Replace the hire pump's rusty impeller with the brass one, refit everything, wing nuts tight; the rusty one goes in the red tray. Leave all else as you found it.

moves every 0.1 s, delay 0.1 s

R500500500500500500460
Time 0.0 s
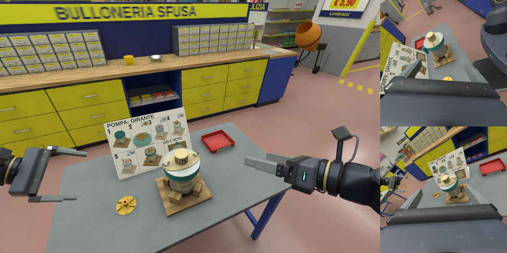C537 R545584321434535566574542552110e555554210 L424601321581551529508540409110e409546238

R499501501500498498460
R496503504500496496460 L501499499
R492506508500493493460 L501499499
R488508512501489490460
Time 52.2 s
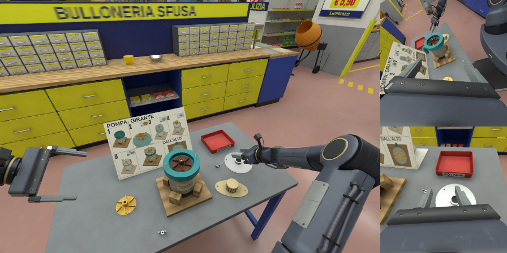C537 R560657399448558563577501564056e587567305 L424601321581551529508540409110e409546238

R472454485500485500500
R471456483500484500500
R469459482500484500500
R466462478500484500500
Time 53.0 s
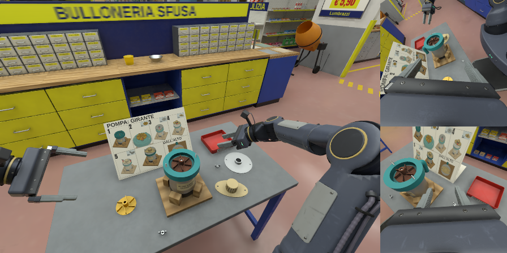C537 R532625382427559533541500591056e576553293 L424601321581551529508540409110e410546238

R458494465500486500500
R461498465500485500500
R465500468500486500500
R469502476500489500500
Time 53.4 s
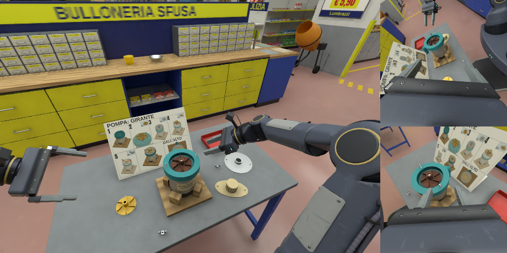C537 R516623369422560519523500597056e574551290 L424601321581551529508540409110e410546238

R473505484
R479507491500498500500
R487506497
R493504499
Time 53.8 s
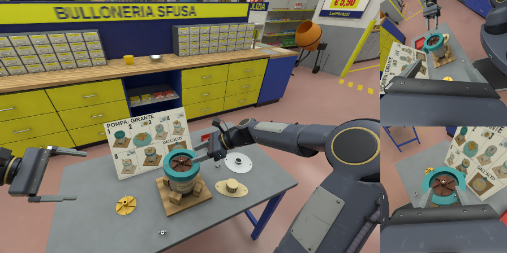C537 R504626362421560511513500599056e572551292 L424601321581551529508540409110e410546238

R498501500
hold
hold
hold
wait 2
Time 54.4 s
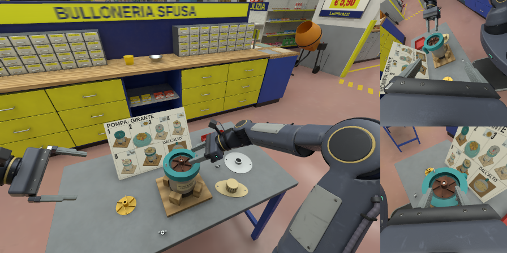C537 R502626362421560511513500599056e572551293 L424601321581551529508540409110e410546238

hold
R501500499
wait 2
R499500500
R492505501
R485510501
R480514501500499500500
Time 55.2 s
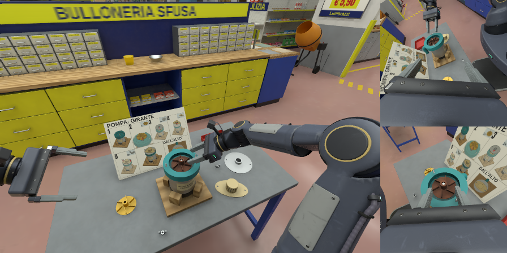C537 R499629363421560511513500599056e572552295 L424601321581551529508540409110e410546238

R479515502500499500480
R483512502
R488508501
R494503499
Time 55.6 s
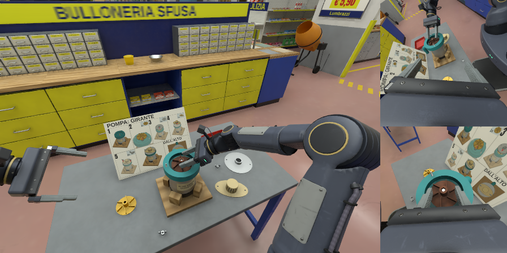C537 R492634364421560510512500599049e570554301 L424601321581551529508540409110e410546237

hold
hold
R501499499500500500464
hold
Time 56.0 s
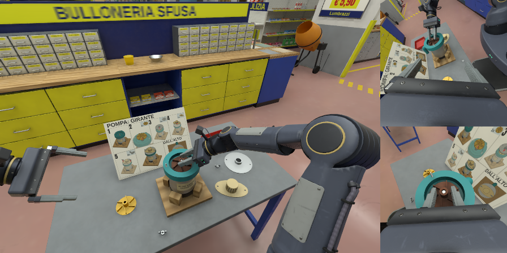C537 R491635364421560510512500599029e569555302 L424601321581551529508540409110e410546238

hold
hold
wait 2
R501490500
R501480500
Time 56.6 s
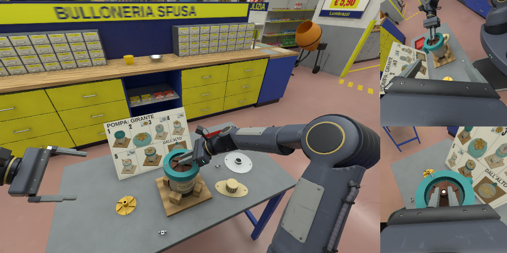C537 R491633364421560510512500599019e569554301 L424601321581551529508540409110e410546237

R501472499
R503472502
R513477510500504500500
R524486520500508500500
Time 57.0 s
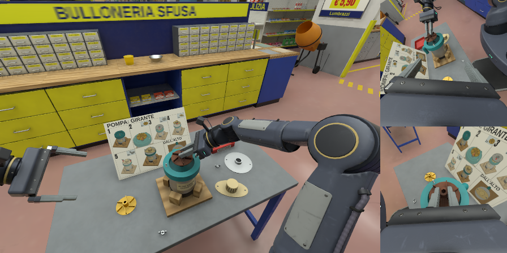C537 R494623366421560512515500599019e569551296 L424601321581551529508540409110e410546238

R533492529500511501500
R540495536500513501500
R543497539500514500500
R543498538500514500500
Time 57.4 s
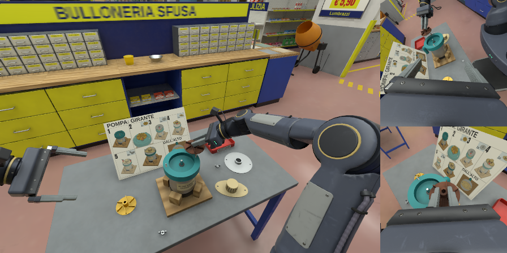C537 R510621380424560525532501595019e571552296 L424601321581551529508540409110e410546238

R542498537501514500500e508508509
R542499538501514500500
R541503540500515500500
R537508542500515500500
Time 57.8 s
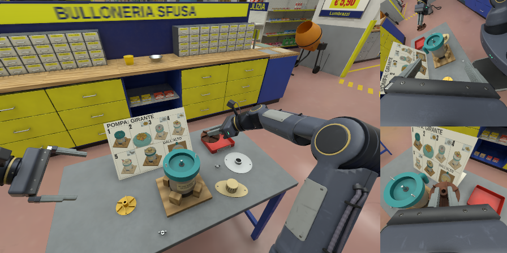C537 R528621397431560541551501586019e574556301 L424601321581551529508540409110e409546238

R533514544501516500500
R529519545501517500500
R522525543500516500500
R517530542500516500500
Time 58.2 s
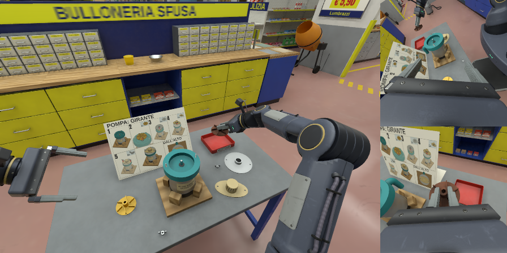C537 R540628414441560554568501573019e574562308 L424601321581551529508540409110e410546237

R511534541500515500500
R507536539501515500500
R505538539501515500500
R505538537500514500500
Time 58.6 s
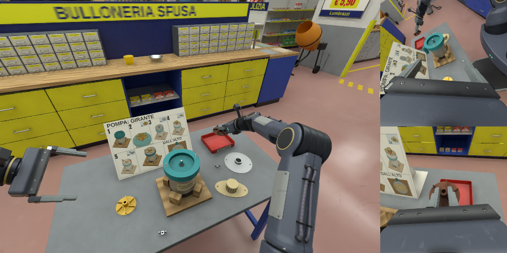C537 R545644432455560566583501556019e571574321 L424601321581551529508540409110e410546237

R504538535500514500500
R503536531501513500500
R502533520501508500500
R500528510
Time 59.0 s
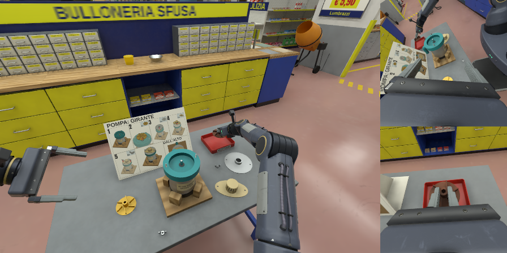C537 R547662447468560573592501539019e563592334 L424601321581551529508540409110e410546237

R500521503
R499513500
R499506498
hold
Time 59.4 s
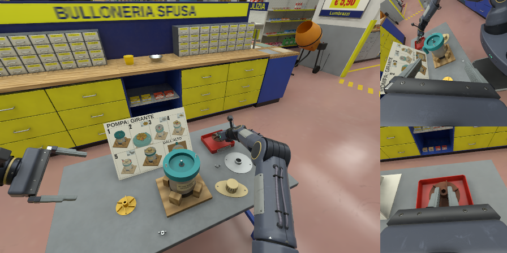C537 R547670449469560573592501539019e563598336 L424601321581551529508540409110e410546237

hold
hold
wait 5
R500506499
R500514499
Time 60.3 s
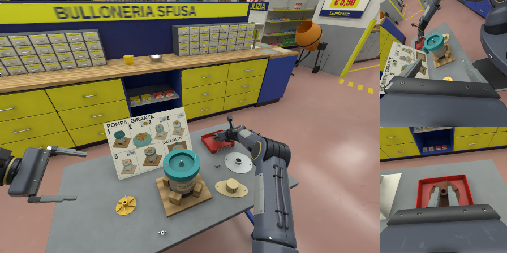C537 R547669449468560573592501539019e564599336 L424601321581551529508540409110e410546237

R500518499
R500515499
R500511498
R500508498
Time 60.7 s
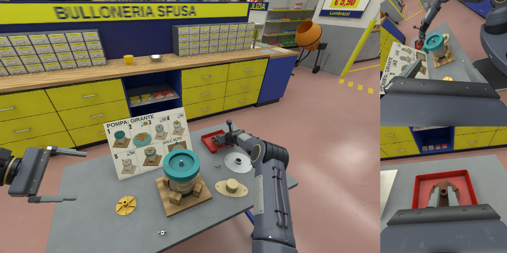C537 R547677449468560573592501539019e565604337 L424601321581551529508540409110e410546237

R500506499
R500505499
hold
hold
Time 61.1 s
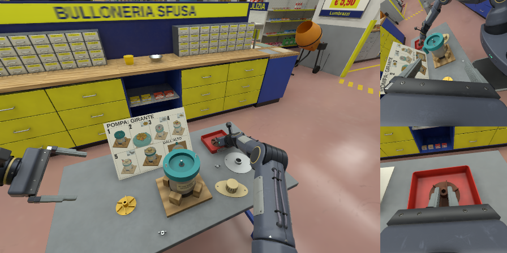C537 R547680448468560573592501539019e565605337 L424601321581551529508540409110e410546237

hold
R500499499500500500521
hold
hold
hold
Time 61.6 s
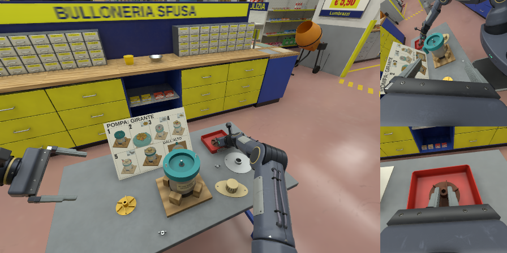C537 R547680449468560573592501539023e565606337 L424601321581551529508540409110e410546237

hold
hold
hold
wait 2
L501509500500500500460
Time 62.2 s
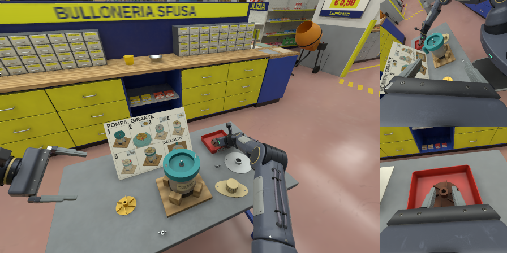C537 R547680449468560573592501539040e565606337 L424601321581551529508540409110e410546237

L501519502500500500460
L501525504497497499460
L501526504494494498460
L502525504492491497466
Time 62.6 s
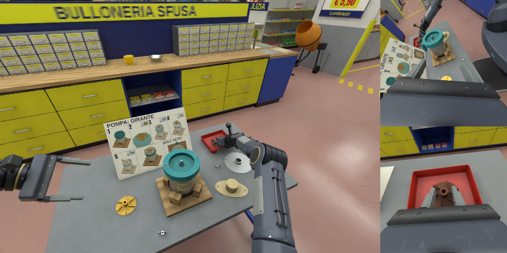C537 R547680449468560573592501539040e565606337 L424611323581551530512536407074e407547241

L501525505489489496500
L501525505488488496500
L502526505488487496500
L502528504488487496500
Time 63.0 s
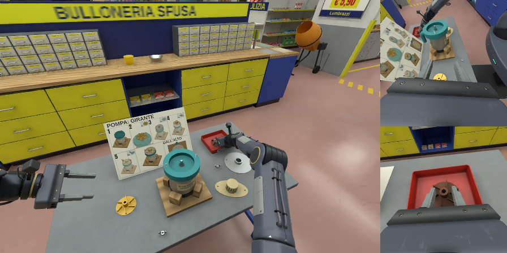C537 R547680449468560573592501539040e565606337 L425622325578552535530518407055e405549244

L500530504487487496500
L500531504489487497500
L500531504492486498500
L499533504495484499500
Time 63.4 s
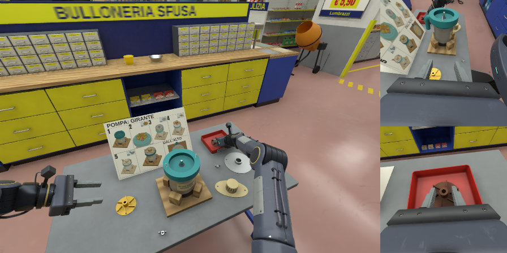C537 R547680448468560573592501539040e565606337 L425636328573554542549501413055e403551249

L498534504497483500500
L497536504499482501500
L496537503499482502500
L496537502499482502500
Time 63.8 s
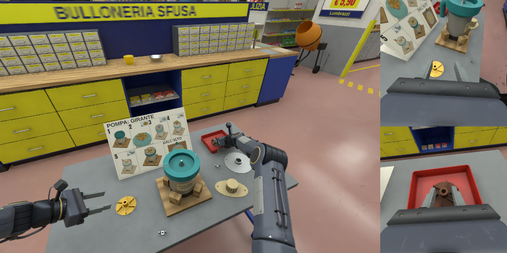C537 R547680449468560573592501539040e565606337 L424650330561556556568499426055e400553251

L497535503499482502500
L497531502499483501500
L498527502499485501500
L500523505499491501500
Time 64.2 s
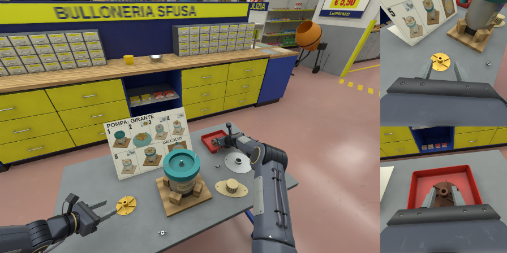C537 R547680449468560573592501539040e565606337 L423665331544558569584499446055e394560255

L504521508
L505515509
L505509507
L502503504
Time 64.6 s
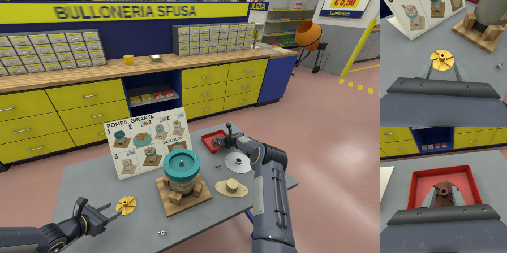C537 R547680448468560573592501539040e565606337 L425673335540559570587500450055e389568263

L501500501
hold
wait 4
L500498499
hold
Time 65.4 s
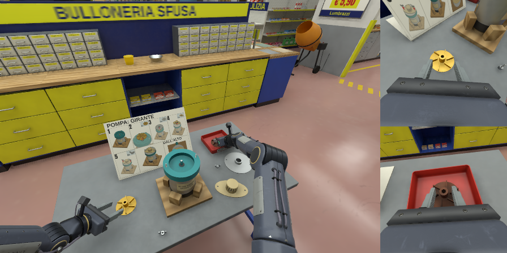C537 R547680448468560573592501539040e565606337 L425674335540559570587500451055e389568263

L500499499
hold
hold
L503506506
L507512513
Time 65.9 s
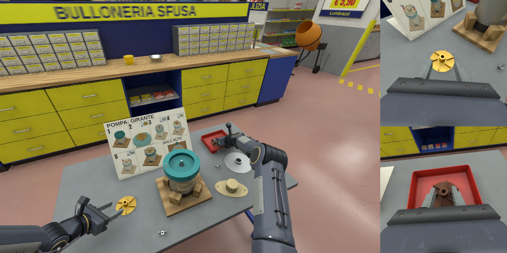C537 R547680449468560573592501539040e565606337 L425674335540559570587500451055e389568263

L509515517
L509514518501499500481
L507512514
L504508509500500501500
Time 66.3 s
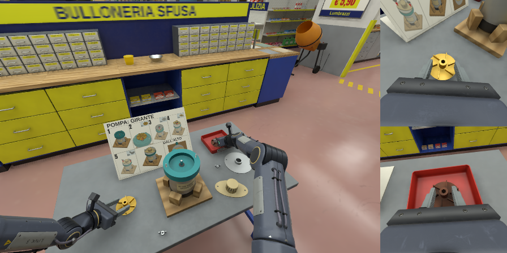C537 R547680448468560573592501539040e565606337 L429680343540558571587500451055e389574272

L502504504
hold
L500499499
L500499499500500500464
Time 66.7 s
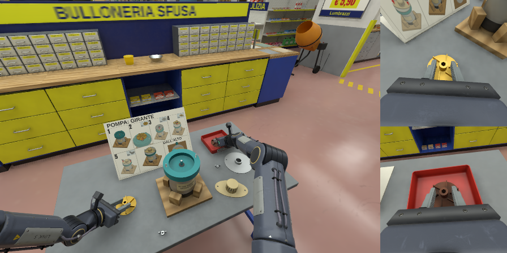C537 R547680448468560573592501539040e565606337 L429682345540559571587500451036e389576275

hold
hold
hold
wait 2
L500489499
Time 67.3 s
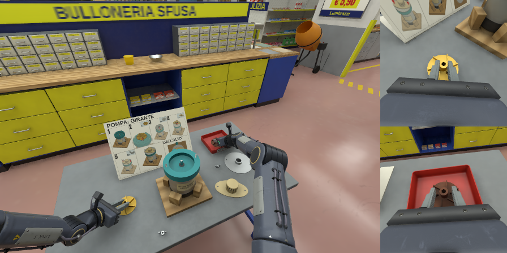C537 R547680448468560573592501539040e565606337 L429682345540559571587500451019e389576275

L500477499
L501463500
L501452500
L503445500
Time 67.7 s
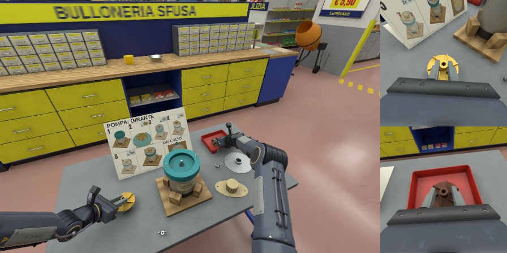C537 R547680448468560573592501539040e565605337 L430668345540559570587500451019e393565266

L504444500501502499500
L506443501
L506445502500502500500
L509446503500502500500
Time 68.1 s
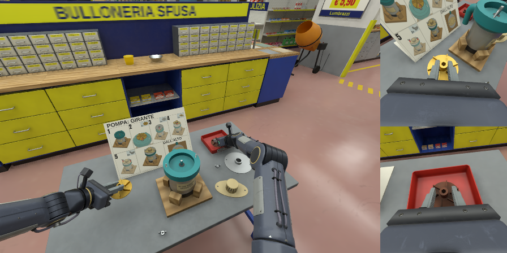C537 R547680448468560573592501539040e565606337 L431647345541558570586500449019e400555254

L513446504500502500500
L522452506500502499500
L531456509500502499500
L541467512500502500500
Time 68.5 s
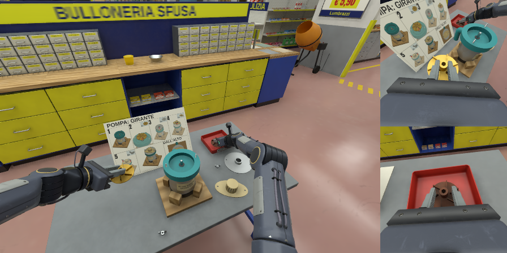C537 R547680449468560573592501539040e565606337 L439625348544559568584500446019e411546244

L547478514500502500500
L552488515501502499500
L552495515501502499500
L553499515500502500500
